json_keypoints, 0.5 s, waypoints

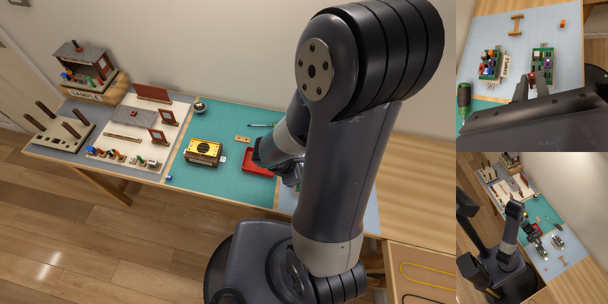R 340 3 78, 23 -61 -76, -95 -32 -3, 18. Base. Head 14 60. Camera 6 170 706, 49 12 -86, 24 -97 0
{"arm": {"points": [312.3, 76.4, 168.7, 358.3, 9.5, 78.3, 322.7, -2.7, 77.1]}, "base": [0.0, 0.0, 0.000], "head": [0.242, 1.042]}

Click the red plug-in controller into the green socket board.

{"arm": {"points": [338.8, 48.3, 162.0, 352.7, -23.9, 66.7, 332.6, -24.4, 66.3]}, "base": [0.1, -0.1, 0.000]}
